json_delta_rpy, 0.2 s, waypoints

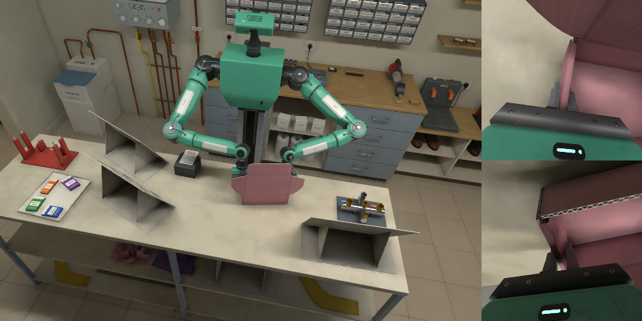R 551 42 51, 42 11 -90, -19 98 4, 16. L 499 263 24, 41 8 -91, 20 -98 0, 9. Base. Camera 1627 156 1308, -71 -9 -70, -16 99 4

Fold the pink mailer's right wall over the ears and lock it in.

{"right": {"position": {"x": 0.2, "y": 0.4, "z": -0.5}, "rotation": {"roll": -0.3, "pitch": 0.0, "yaw": 0.0}, "grip": 0.08}, "left": {"position": {"x": 0.3, "y": 0.2, "z": -3.1}, "rotation": {"roll": 0.1, "pitch": -0.5, "yaw": -0.2}, "grip": 0.04}, "base": {"forward": 0.0, "left": 0.1, "turn_left": 0.0}}
